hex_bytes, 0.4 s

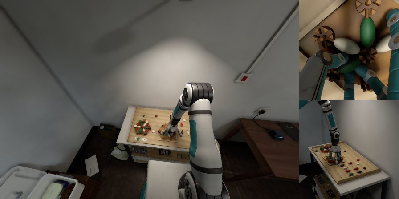R 207 917 460, 0 100 -1, 11 0 99, 19, tips 0 -16 147, 91 -29 145, 10 15 146, -10 15 147, -97 -32 142. Base. Camera 954, 0 71 70, 100 0 0

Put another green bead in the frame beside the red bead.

7F8801807800800800DB48007D37FD80080080081081E8047EC82B806800800800800800800
